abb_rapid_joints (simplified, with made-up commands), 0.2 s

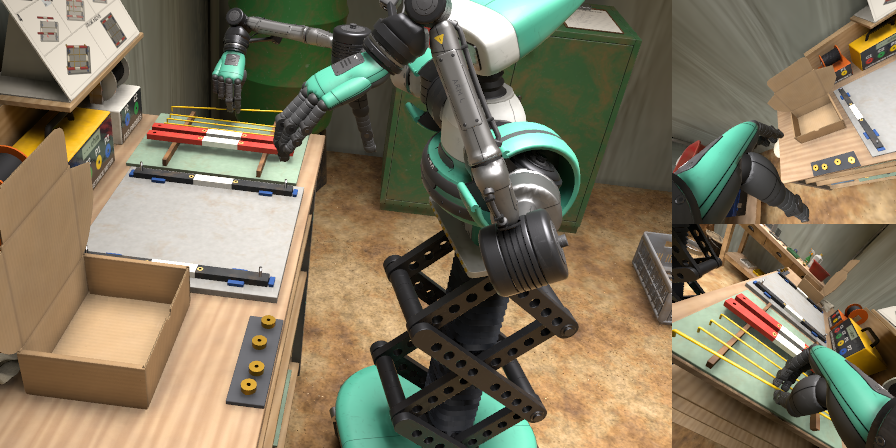R joints 90 65 -80 31 128 -101 -106, 478 -557 918, 3 10 -99, 26 96 10, 1, tips 15 37 124, 24 53 125, 7 54 126, -10 41 62, -21 40 56. L joints 117 66 -48 104 88 -115 34, 413 323 1268, 0 0 -100, -100 0 0, 96, tips 15 12 123, 21 -106 124, 4 -106 125, -13 -107 122, -28 -104 102. Torso joints 219. Base. Camera 589 1151 1701, -20 -81 -55, -98 18 9
T_ROB_R: MoveAbsJ [90.1,64.5,-80.3,30.6,127.7,-101.1,-105.7], v10, fine, tool0;
T_ROB_R: g_MoveTo 1.2;
T_ROB_R: Set_thumb [15.1,37.5,124.3];
T_ROB_R: Set_index [24.3,52.8,125.2];
T_ROB_R: Set_middle [6.6,54.5,125.6];
T_ROB_R: Set_ring [-9.8,41.0,61.6];
T_ROB_R: Set_little [-21.0,40.1,55.9];
T_ROB_L: MoveAbsJ [116.6,66.5,-48.4,103.6,87.9,-114.6,33.9], v10, fine, tool0;
T_ROB_L: g_MoveTo 96.0;
T_ROB_L: Set_thumb [15.0,12.0,123.1];
T_ROB_L: Set_index [21.1,-105.7,124.2];
T_ROB_L: Set_middle [4.0,-106.2,125.3];
T_ROB_L: Set_ring [-12.6,-106.9,121.5];
T_ROB_L: Set_little [-28.1,-104.4,102.2];
Set_torso [218.6];
Set_base [0.0,0.0,0.0];

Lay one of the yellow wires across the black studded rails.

T_ROB_R: g_MoveTo 0.0;
T_ROB_R: Set_thumb [15.1,41.7,122.9];
T_ROB_R: Set_index [23.2,51.4,124.9];
T_ROB_R: Set_middle [6.5,53.2,124.5];
T_ROB_R: Set_ring [-9.9,41.1,61.3];
T_ROB_R: Set_little [-20.6,40.1,55.9];
Set_base [-0.1,0.2,0.0];
